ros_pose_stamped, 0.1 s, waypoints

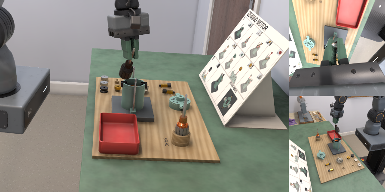R 437 -6 1020, 15 -11 -98, -89 -44 -9, 7. Base. Camera 505 -1205 1409, -2 92 -39, 99 5 8
pose: {position: {x: 0.4367, y: -0.0055, z: 1.0197}, orientation: {x: 0.845, y: -0.527, z: 0.094, w: 0.004}}
gripper: {position: 0.0073}
base: {forward: 0.0000, left: 0.0000, turn_left: 0.000}

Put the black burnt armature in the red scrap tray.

pose: {position: {x: 0.4336, y: -0.0782, z: 0.9582}, orientation: {x: 0.800, y: -0.581, z: -0.088, w: -0.120}}
gripper: {position: 0.0004}
base: {forward: 0.0002, left: 0.0000, turn_left: 0.000}
